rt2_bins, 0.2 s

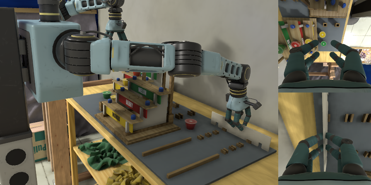R 659 -337 58, 20 -3 -98, -98 1 -20, 0, tips 19 -6 130, 19 8 130, -19 8 130, -19 -6 130. L 402 209 299, 0 0 -100, -100 0 0, 29, tips 18 23 131, 19 -23 131, -19 -22 131, -19 22 131. Base. Camera -164 -862 477, 53 79 -31, 84 -55 3

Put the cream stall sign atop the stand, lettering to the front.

0 127 131 145 126 129 139 255 128 128 128 128 128 128 128 128 128 128 128 128 128 128 128 128 128 128 189 128 128 128 128 128 128 128 128 128 128 128 128 128 128 128
